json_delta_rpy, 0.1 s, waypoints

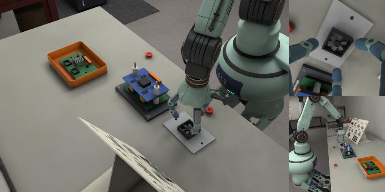R 356 181 60, 1 -1 -100, 99 13 1, 68, tips 0 -42 146, 36 21 146, -36 21 146. Base. Camera 751 629 732, -34 -63 -70, -88 48 0

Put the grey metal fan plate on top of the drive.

{"arm": {"position": {"x": 0.4, "y": -0.1, "z": -4.4}, "rotation": {"roll": 0.1, "pitch": 0.1, "yaw": -0.6}, "thumb": {"thumb_x": 0.0, "thumb_y": -0.3, "thumb_z": -0.4}, "index": {"index_x": 0.7, "index_y": -0.7, "index_z": -0.1}, "middle": {"middle_x": -0.4, "middle_y": 0.3, "middle_z": -0.2}}, "base": {"forward": -0.8, "left": -0.1, "turn_left": 0.0}}
